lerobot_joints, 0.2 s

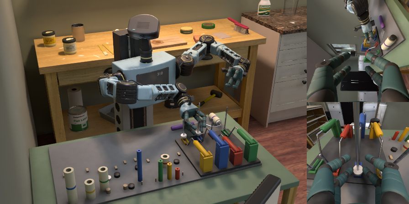R joints 107 12 -104 117 -138 98 23, 502 0 72, 89 -12 -45, -14 -99 0, 32, tips 19 -24 131, 19 24 131, -19 19 134, -19 -19 134. L joints 72 123 -79 124 10 59 81, 363 310 177, 49 -87 -1, -2 0 -100, 34, tips 18 26 131, 19 -25 130, -19 -25 131, -19 25 131. Torso joints 510. Base. Camera 1610 -910 950, -76 46 -46, 53 85 -1
{"right_j1.pos": 107.2, "right_j2.pos": 12.4, "right_j3.pos": -104.2, "right_j4.pos": 117.0, "right_j5.pos": -138.1, "right_j6.pos": 98.4, "right_j7.pos": 23.4, "right_grip.pos": 28, "right_thumb_x.pos": 18.6, "right_thumb_y.pos": -23.9, "right_thumb_z.pos": 131.0, "right_index_x.pos": 18.6, "right_index_y.pos": 23.8, "right_index_z.pos": 131.0, "right_middle_x.pos": -18.6, "right_middle_y.pos": 18.8, "right_middle_z.pos": 134.0, "right_ring_x.pos": -18.6, "right_ring_y.pos": -18.8, "right_ring_z.pos": 134.0, "left_j1.pos": 72.5, "left_j2.pos": 123.2, "left_j3.pos": -78.9, "left_j4.pos": 124.4, "left_j5.pos": 10.3, "left_j6.pos": 59.0, "left_j7.pos": 81.2, "left_grip.pos": 31, "left_thumb_x.pos": 18.4, "left_thumb_y.pos": 25.8, "left_thumb_z.pos": 130.6, "left_index_x.pos": 18.6, "left_index_y.pos": -24.9, "left_index_z.pos": 130.4, "left_middle_x.pos": -18.6, "left_middle_y.pos": -25.3, "left_middle_z.pos": 130.7, "left_ring_x.pos": -18.6, "left_ring_y.pos": 25.4, "left_ring_z.pos": 130.6, "t1.pos": 509.9, "forward.pos": 0.0, "left.pos": 0.0, "turn_left.pos": 0.0}

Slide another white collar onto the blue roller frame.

{"right_j1.pos": 107.7, "right_j2.pos": 12.6, "right_j3.pos": -103.6, "right_j4.pos": 117.1, "right_j5.pos": -137.5, "right_j6.pos": 98.5, "right_j7.pos": 22.9, "right_grip.pos": 33, "right_thumb_x.pos": 18.6, "right_thumb_y.pos": -27.4, "right_thumb_z.pos": 131.0, "right_index_x.pos": 18.6, "right_index_y.pos": 27.3, "right_index_z.pos": 131.0, "right_middle_x.pos": -18.6, "right_middle_y.pos": 21.8, "right_middle_z.pos": 133.5, "right_ring_x.pos": -18.6, "right_ring_y.pos": -21.9, "right_ring_z.pos": 133.6, "left_j1.pos": 72.5, "left_j2.pos": 123.2, "left_j3.pos": -78.9, "left_j4.pos": 124.4, "left_j5.pos": 10.3, "left_j6.pos": 59.0, "left_j7.pos": 81.2, "left_grip.pos": 32, "left_thumb_x.pos": 18.4, "left_thumb_y.pos": 25.9, "left_thumb_z.pos": 130.6, "left_index_x.pos": 18.6, "left_index_y.pos": -25.0, "left_index_z.pos": 130.4, "left_middle_x.pos": -18.6, "left_middle_y.pos": -25.4, "left_middle_z.pos": 130.7, "left_ring_x.pos": -18.6, "left_ring_y.pos": 25.5, "left_ring_z.pos": 130.5, "t1.pos": 509.9, "forward.pos": 0.0, "left.pos": 0.0, "turn_left.pos": 0.0}
